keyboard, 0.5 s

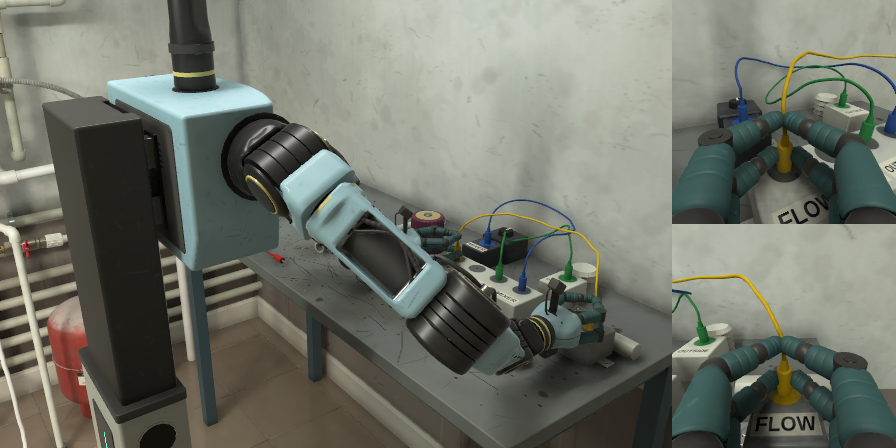R 439 575 994, 83 2 56, 56 1 -83, 0, tips 18 -7 128, 19 3 127, -19 12 130, -19 -11 130. L 248 575 1286, 99 2 16, 16 -3 -99, 0, tips 18 6 128, 19 -7 129, -19 -11 130, -19 13 130. Base. Camera 1511, -1 38 93, 100 2 0

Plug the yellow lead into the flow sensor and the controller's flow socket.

R> d2 f1 w1 z27 thumb 0 -33 14 index 0 45 24 middle 0 46 26 ring 0 -47 26 L> d2 w1 z27 thumb 0 32 14 index 0 -42 23 middle 0 -44 23 ring 0 44 23
